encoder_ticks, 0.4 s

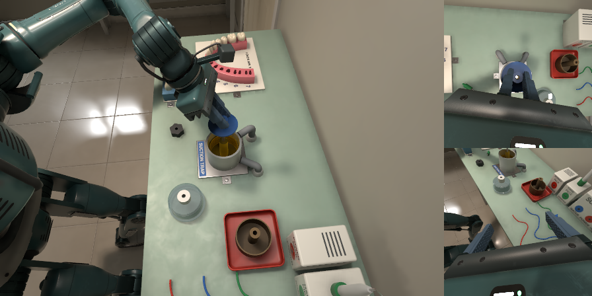R joints -11 44 42 144 -83 90 -39, 315 -258 162, 49 63 -60, 87 -41 28, 110. L joints 96 42 -83 111 -106 82 57, 513 126 176, 48 -11 -87, -22 -97 0, 20. Torso joints 363. Base. Camera 490 -208 609, 3 51 -86, 100 -9 -2
1920,2543,2529,3682,1102,3070,1608,110,3145,2522,1105,3305,842,2985,2693,20,363,0,0,2048

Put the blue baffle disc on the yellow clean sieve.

1920,2543,2529,3682,1102,3070,1608,110,3129,2525,1097,3312,825,2974,2699,0,363,0,0,2048
